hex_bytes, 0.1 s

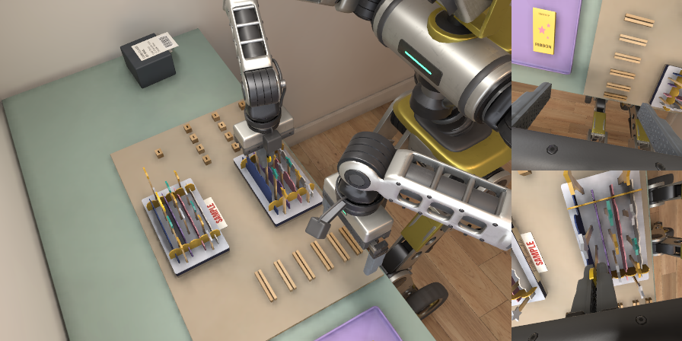R -23 787 612, 0 100 0, 88 0 47, 3. L 116 699 374, 0 100 0, -46 0 89, 110. Base. Camera 920, -4 80 60, 100 6 0

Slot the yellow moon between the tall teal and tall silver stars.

801800814800800800FF6800800800800800800003800800800
